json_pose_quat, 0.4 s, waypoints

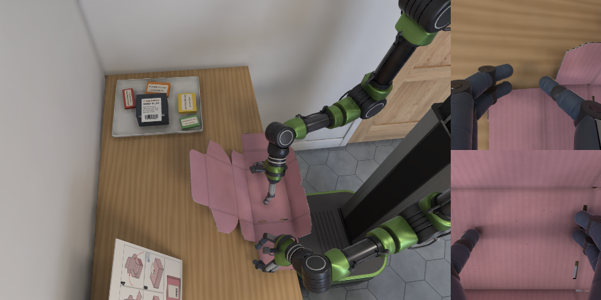R 473 -39 19, 21 -1 -98, 7 -100 3, 110, tips 0 -65 145, 12 63 147, -12 62 146. L 533 214 46, 53 -17 -83, -13 -98 12, 30, tips 0 24 145, 12 -23 147, -12 -23 147. Base. Camera 720 469 1123, -10 -52 -85, -99 13 4
{"right": {"position": [0.473, -0.039, 0.019], "rotation": [0.009, 0.994, 0.036, 0.105], "gripper": 0.110, "thumb": [0.000, -0.065, 0.145], "index": [0.012, 0.063, 0.147], "middle": [-0.012, 0.062, 0.146]}, "left": {"position": [0.533, 0.214, 0.046], "rotation": [0.077, 0.956, -0.044, 0.279], "gripper": 0.030, "thumb": [0.000, 0.024, 0.145], "index": [0.012, -0.023, 0.147], "middle": [-0.012, -0.023, 0.147]}, "base": [0.000, 0.000, 0.000]}

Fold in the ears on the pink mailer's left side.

{"right": {"position": [0.471, -0.042, 0.003], "rotation": [0.010, 0.994, 0.033, 0.105], "thumb": [0.000, -0.064, 0.146], "index": [0.012, 0.063, 0.146], "middle": [-0.012, 0.063, 0.147]}, "left": {"rotation": [0.076, 0.956, -0.044, 0.278], "gripper": 0.031, "thumb": [0.000, 0.024, 0.146]}}
